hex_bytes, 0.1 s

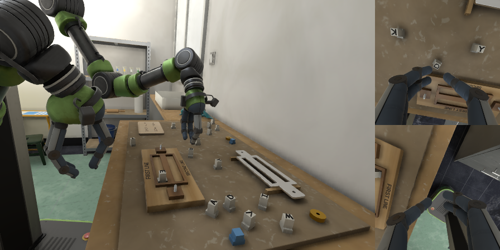R -192 185 332, 0 100 0, -72 0 -70, 21, tips 0 -19 145, 12 18 146, -12 18 146. L 24 196 569, -2 100 4, 35 4 -93, 21, tips 0 20 145, 12 -19 147, -12 -19 146. Base. Camera 1080, 2 27 96, 100 -7 0

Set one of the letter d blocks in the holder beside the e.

800800800800800800D508008008008008008008008008008037FF81E800800800D58800800800800800800800800800800800800
